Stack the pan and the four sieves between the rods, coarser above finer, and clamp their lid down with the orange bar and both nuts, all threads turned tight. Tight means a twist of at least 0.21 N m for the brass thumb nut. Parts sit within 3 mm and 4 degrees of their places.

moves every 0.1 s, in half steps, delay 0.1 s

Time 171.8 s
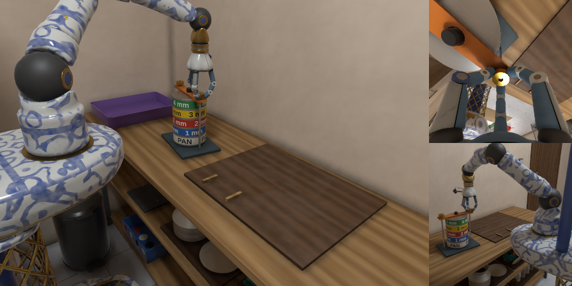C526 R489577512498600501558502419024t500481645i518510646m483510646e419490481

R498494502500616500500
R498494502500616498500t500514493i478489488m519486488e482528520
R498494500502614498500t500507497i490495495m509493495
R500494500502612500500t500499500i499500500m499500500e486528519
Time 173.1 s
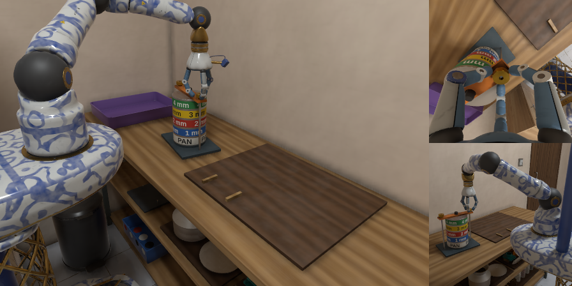C526 R489577512498600501434500425036t500474646i523513646m478514646e413500489

R500498500500494500500
R500498500500458500500
R502500498500414500500t500499500
R502500498498392500500e513476483
R502500498498388500500
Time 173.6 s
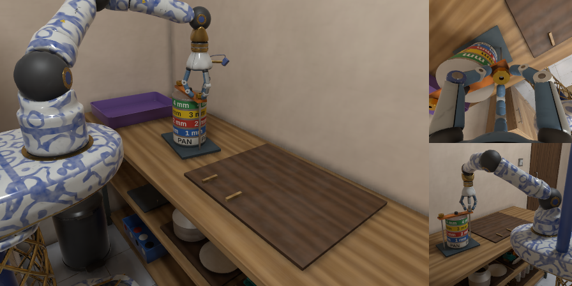C526 R489577512498600501461500408038t500473646i524513646m477514646e414497487

R500500500500388500500
R502498500500388500500e514474481
R502498498500386500500
R500500498500386500500
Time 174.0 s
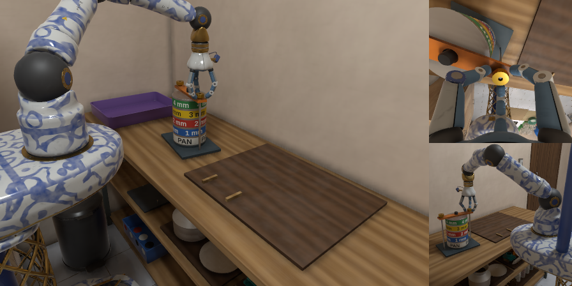C526 R490577512498600501543501410039t500472646i524513646m477514646e418491483

R502500498500388500500e516480480
R502500500500388500500t500501500i499500500m501499500
R500500500500388500500t500504500i496498500m503497500
R502498498500392500500
